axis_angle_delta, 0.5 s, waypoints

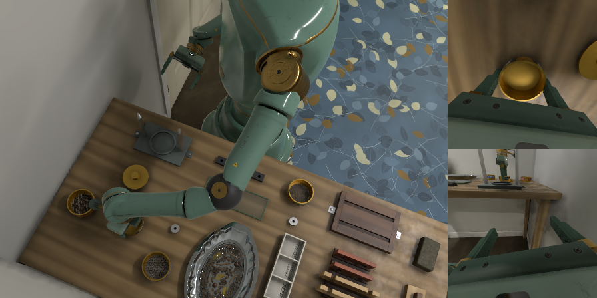R 291 -110 768, 63 76 -13, 76 -59 26, 110. L 535 405 822, 1 -1 -100, -66 -75 0, 82. Base. Camera 388 727 2083, -14 -37 -92, -97 23 6

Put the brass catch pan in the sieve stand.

right position: 0.0 0.0 0.0
left position: -0.6 -0.4 2.5; rotation: -0.27 0.04 -0.96 0.6; gripper: 7.2
base: 0.0 0.0 -0.1
